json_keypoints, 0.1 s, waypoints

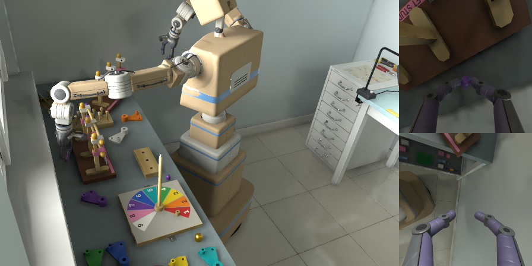R 420 -99 181, 37 -1 -93, 85 -40 34, 35, tips 0 -27 146, 0 25 146. L 261 727 49, 10 -1 -100, -54 84 -6, 15, tips 0 15 146, 0 -16 147. Base. Camera -779 1425 1051, 42 -70 -58, -82 -57 9
{"right": {"points": [375.8, -98.2, 292.8, 396.6, -88.0, 171.9, 443.7, -110.0, 190.8], "thumb": [0.0, -26.7, 145.5], "index": [0.0, 25.3, 146.3]}, "left": {"points": [249.7, 728.6, 168.4, 251.9, 741.7, 47.8, 270.6, 712.6, 50.0], "thumb": [0.0, 15.4, 145.9], "index": [0.0, -15.9, 146.5]}, "base": [0.0, 0.0, 0.000]}

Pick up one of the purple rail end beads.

{"right": {"points": [377.0, -99.8, 293.1, 397.4, -89.1, 172.2, 443.9, -110.9, 190.4], "index": [0.0, 25.6, 146.4]}, "left": {"points": [273.4, 721.0, 189.5, 287.2, 725.3, 69.9, 293.3, 705.7, 71.7], "thumb": [0.0, 11.5, 144.8], "index": [0.0, -10.9, 144.6]}, "base": [-0.2, 0.1, 0.001]}
